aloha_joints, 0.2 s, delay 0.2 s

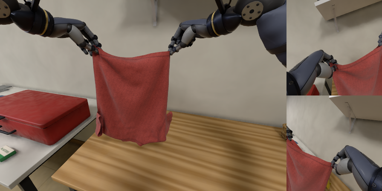R joints 115 45 -65 94 81 -66 51, 573 -127 512, 39 48 -78, 86 12 50, 0, tips 13 45 122, 17 53 124, 6 45 63, -10 43 56, -22 41 51. L joints 114 45 -63 93 82 -67 49, 574 134 512, 39 -48 -78, -86 12 -50, 0, tips 15 -52 119, 24 -58 125, 3 -58 125, -13 -52 122, -28 -54 110. Torso joints 590. Base. Head -3 24. Camera 143 -5 536, 91 -5 -41, -5 -100 0
[1.990, 0.793, -1.101, 1.632, 1.425, -1.170, 0.861, 0.00, 0.015, -0.052, 0.119, 0.024, -0.058, 0.125, 0.003, -0.058, 0.125, -0.013, -0.052, 0.122, -0.028, -0.054, 0.110, 2.015, 0.785, -1.135, 1.636, 1.422, -1.160, 0.887, 0.00, 0.013, 0.045, 0.122, 0.017, 0.053, 0.124, 0.006, 0.045, 0.063, -0.010, 0.043, 0.056, -0.022, 0.041, 0.051, 0.590, 0.000, 0.000, 0.000, -0.052, 0.420]

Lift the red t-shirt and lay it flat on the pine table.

[2.011, 0.834, -1.094, 1.727, 1.455, -1.251, 0.922, 0.00, 0.020, -0.076, 0.104, 0.020, -0.037, 0.115, 0.005, -0.046, 0.119, -0.013, -0.052, 0.122, -0.028, -0.054, 0.110, 2.050, 0.832, -1.147, 1.731, 1.465, -1.229, 0.949, 0.00, 0.021, 0.076, 0.103, 0.024, 0.019, 0.102, 0.006, 0.045, 0.063, -0.010, 0.044, 0.056, -0.021, 0.041, 0.051, 0.591, 0.000, 0.000, 0.001, -0.052, 0.422]
